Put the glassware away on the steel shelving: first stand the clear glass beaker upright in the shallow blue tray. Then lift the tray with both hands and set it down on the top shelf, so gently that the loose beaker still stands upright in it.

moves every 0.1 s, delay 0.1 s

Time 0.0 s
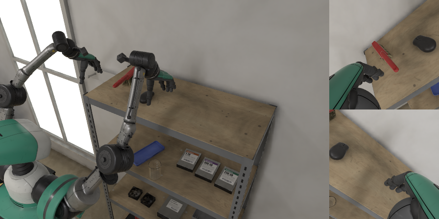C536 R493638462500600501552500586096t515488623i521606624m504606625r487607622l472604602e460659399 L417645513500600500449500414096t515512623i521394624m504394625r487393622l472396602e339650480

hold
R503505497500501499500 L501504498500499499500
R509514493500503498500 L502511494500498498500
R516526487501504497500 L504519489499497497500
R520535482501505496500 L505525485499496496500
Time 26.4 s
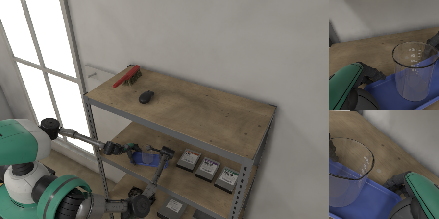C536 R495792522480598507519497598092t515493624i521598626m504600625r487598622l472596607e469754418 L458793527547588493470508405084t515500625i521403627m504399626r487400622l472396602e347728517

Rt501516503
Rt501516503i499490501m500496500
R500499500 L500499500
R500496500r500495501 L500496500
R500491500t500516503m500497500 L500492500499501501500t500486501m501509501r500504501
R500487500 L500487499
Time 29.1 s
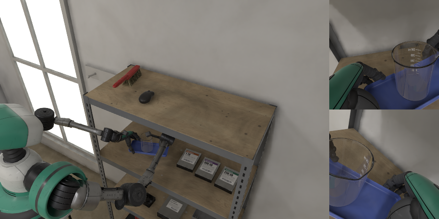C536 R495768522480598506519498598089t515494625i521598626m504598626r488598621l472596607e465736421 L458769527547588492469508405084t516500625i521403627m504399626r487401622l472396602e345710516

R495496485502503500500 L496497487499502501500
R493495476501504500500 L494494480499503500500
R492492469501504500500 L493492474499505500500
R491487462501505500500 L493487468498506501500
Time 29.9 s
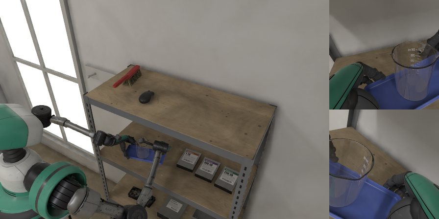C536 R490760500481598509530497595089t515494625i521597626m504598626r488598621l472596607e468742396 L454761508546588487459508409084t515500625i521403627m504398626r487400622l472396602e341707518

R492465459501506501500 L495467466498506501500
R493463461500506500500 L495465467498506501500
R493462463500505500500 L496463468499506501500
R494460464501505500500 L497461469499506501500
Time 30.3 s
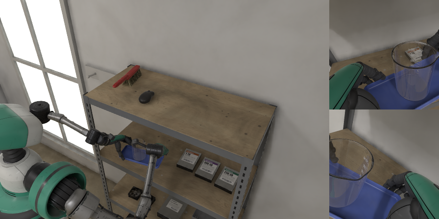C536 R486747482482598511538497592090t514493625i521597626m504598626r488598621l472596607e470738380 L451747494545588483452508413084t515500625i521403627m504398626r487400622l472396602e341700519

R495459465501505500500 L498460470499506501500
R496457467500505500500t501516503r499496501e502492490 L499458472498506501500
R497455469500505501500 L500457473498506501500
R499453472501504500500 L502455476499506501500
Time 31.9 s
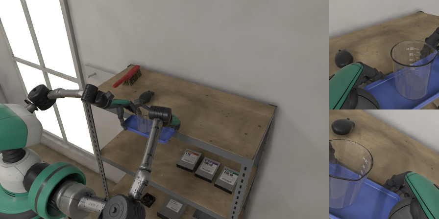C536 R500678457482598512551499586089t514493625i521597626m504598626r487598622l472596607e471668359 L467679474540588476438507421084t517499625i521402627m503398626r487400622l472396602e360667503

R539496537 L539495536e518488474
R534501534 L535501533e521496475
R527506528501501498500t505517503m500499500r500497501 L529505528t495488500r501503500e521502477
R522508523 L523507523
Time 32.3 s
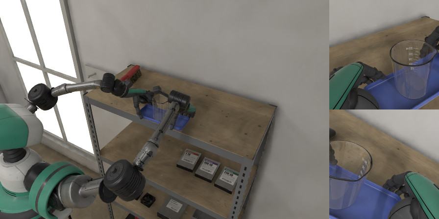C536 R516675472482598512551499586089t514493624i521596626m504597626r487597622l472596607e471655377 L483676489540588476439506421084t517499625i521402627m503398626r487400622l472396602e367661492

R516509517 L516509517
R511510513r500498500 L512511513
R506509509m499499500r500499500 L507511508m503512501r501505501
R503509505 L504510504
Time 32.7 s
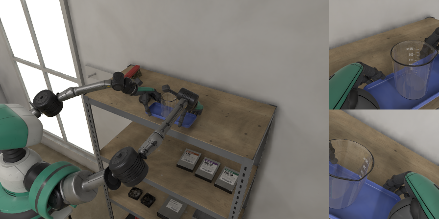C536 R523679480483598512551498586089t514493624i521596626m504598626r487597622l472596607e473655388 L490679497541588476439506421084t516499625i521402627m503398626r487399621l472396602e374665485

R501507501t505517503r500498500 L501509501
R499506499 L500508500
R499505499 L499507499
R499504499 L499505499
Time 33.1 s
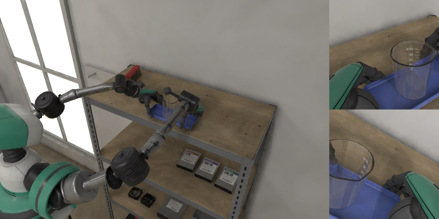C536 R525683481483598513551498586089t514493624i521596626m503598626r487597622l472596607e474656388 L492683498541588476439507421084t515499625i521403627m503398626r487400622l472396602e374666486

R499502500501501500500 L500503499
R499500500 L500502500
hold
Rt506517503
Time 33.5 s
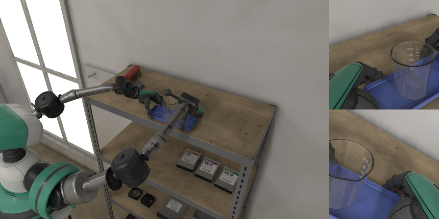C536 R525684481483598513551497586089t514493624i521596626m503598626r487597622l472596607e474657387 L492684498541588476439507421084t515499625i521402627m503398626r487400622l472396602e374667487

R499500499499501500500t505513503i499495501m500499500l501500500 L500501499500501500500t497490501i500504501m502509501r500503501
Rt502505501i500498500r500499500l501500500 L500500499t499496500i500502500m501504500r500501500
R499499500500501500500t499500500i500501500m500501500r500501500l500501500 Lt500501500i500499500m500499500r500499500
Rt500499500r500502500 L500499500t500501500m500499500
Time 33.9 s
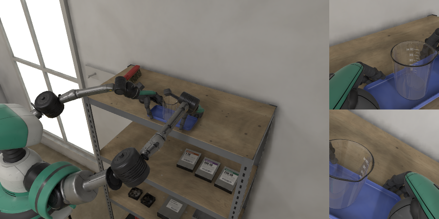C536 R525684481483598513551498586090t514492624i521596626m503598626r487597622l473595607e474656388 L492684498541588477439508421085t515499625i521402627m503397626r487399622l472396602e374667487

Rt501499500i500502500m500503500r500503500l499502499 Lt500502500i500498499m500499500r500498500
R499499497t501499500i500503500m500503500r500503500l499503498 L500500503t500502500i500498499r500498500
R499498497t501498500i500504500m500506500r500506500l499506497 L501499504t500506500i500497499r500495500
R499490495i500506499m500506500r500506500l500507497 L498490503t500509499i500496499m501499500
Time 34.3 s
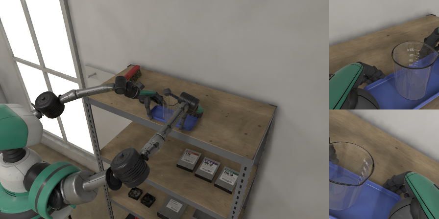C536 R524684481483598513552498586096t514490624i521600626m503601626r487601622l472595607e474656387 L492684498541588476439507421090t515503625i521400626m503395626r487396622l472396602e374667486

R499479492t501498500m501504500r501504500 L492478500t500508498i500496499r501498500l500499500
R498468484l500506497 L481467496i500497499
R497462475 L470463491m501499500
R496462470i500502499 L465462489i500499500
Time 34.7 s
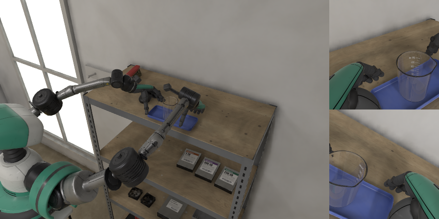C536 R524674476483598513552498586096t515488623i521604625m504606626r487606622l472603603e472655386 L487674498541588476439507421096t515512623i521395624m503395626r488393622l472397603e372663487

R495465471 L466465489i500499500e472475510
R497472477 L473472491e477478504
R499478484 L481479494
R501487492 L490488497500501501500
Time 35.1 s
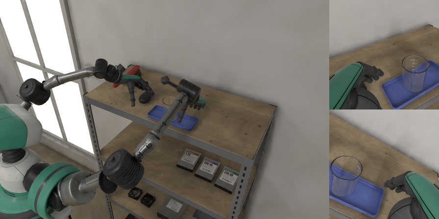C536 R522661465483598513552497585096t515488623i521602625m504606626r488606622l472604603e470652382 L474661493541588477439508421096t515512623i521394624m504394626r488393622l472397603e360653492

hold
hold
hold
hold
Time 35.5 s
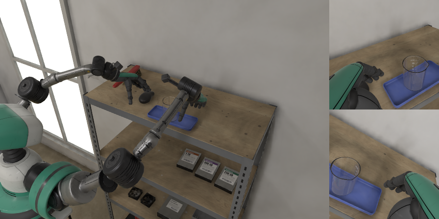C536 R523659464483598513552498586096t515488623i521602625m504606626r488606622l472604603e469651382 L473659493540588476438507422096t515512623i521394624m504394626r488393622l472397603e358651492

L499499499
hold
hold
hold
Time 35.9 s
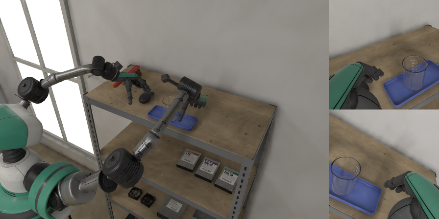C536 R523659464483598513552498586096t515488623i521602625m504606626r488606622l472604603e469651383 L472659493540588476438507422096t515512623i521394624m504394626r488393622l472397603e358651492

hold
hold
hold
hold
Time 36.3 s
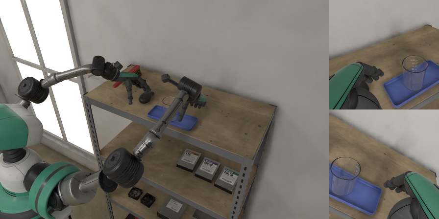C536 R523659464483598513552498586096t515488623i521602625m504606626r488606622l472604603e469651383 L473659493540588476438507422096t515512623i521394624m504394626r488393622l472397603e358651492

hold
hold
hold
hold
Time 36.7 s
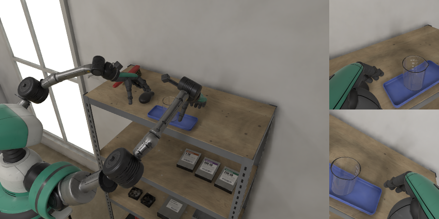C536 R523659464483598513552498586096t515488623i521602625m504606626r488606622l472604603e469651383 L473659493540588476438507422096t515512623i521394624m504394626r488393622l472397603e358651492

done
